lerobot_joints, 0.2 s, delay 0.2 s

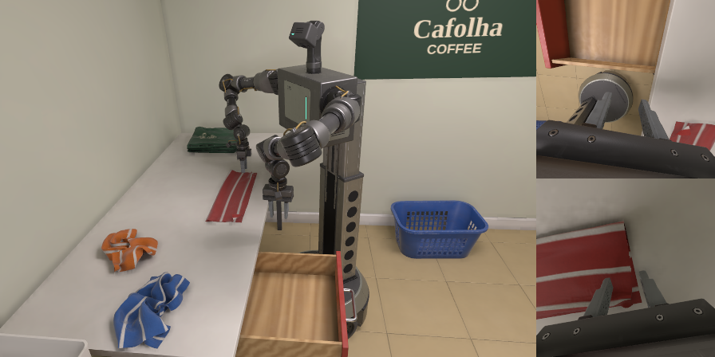R joints 71 71 -125 131 -44 -37 -11, 247 -391 834, 3 5 -100, -56 -83 -6, 45. L joints 91 37 -117 133 -70 -17 52, 362 251 932, 0 0 -100, 76 -65 0, 46. Torso joints 825. Base. Camera 908 1342 1723, -37 -81 -46, -90 44 -4
{"right_j1.pos": 70.9, "right_j2.pos": 71.0, "right_j3.pos": -125.1, "right_j4.pos": 130.9, "right_j5.pos": -44.2, "right_j6.pos": -36.6, "right_j7.pos": -10.9, "right_grip.pos": 41, "left_j1.pos": 90.8, "left_j2.pos": 37.1, "left_j3.pos": -117.0, "left_j4.pos": 132.8, "left_j5.pos": -69.8, "left_j6.pos": -17.1, "left_j7.pos": 52.2, "left_grip.pos": 42, "t1.pos": 825.1, "forward.pos": 0.0, "left.pos": 0.0, "turn_left.pos": 0.0}

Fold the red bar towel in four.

{"right_j1.pos": 67.1, "right_j2.pos": 69.7, "right_j3.pos": -124.9, "right_j4.pos": 127.4, "right_j5.pos": -39.4, "right_j6.pos": -36.9, "right_j7.pos": -14.6, "right_grip.pos": 41, "left_j1.pos": 90.8, "left_j2.pos": 37.1, "left_j3.pos": -117.0, "left_j4.pos": 132.7, "left_j5.pos": -69.7, "left_j6.pos": -17.0, "left_j7.pos": 52.1, "left_grip.pos": 42, "t1.pos": 825.2, "forward.pos": -0.2, "left.pos": 0.0, "turn_left.pos": 0.0}
